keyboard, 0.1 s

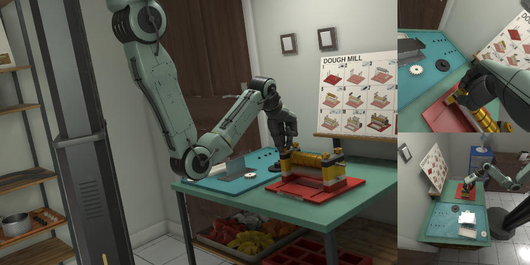R 236 393 1480, 0 100 0, 59 -1 81, 16, tips 18 38 148, 31 74 149, 8 75 149, -13 48 74. Base. Camera 1300, -3 20 98, 99 16 0

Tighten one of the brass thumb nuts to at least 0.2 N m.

> e8 x16 thumb 0 2 -1 index 0 -1 0 middle 0 -2 -1 ring 0 1 -2
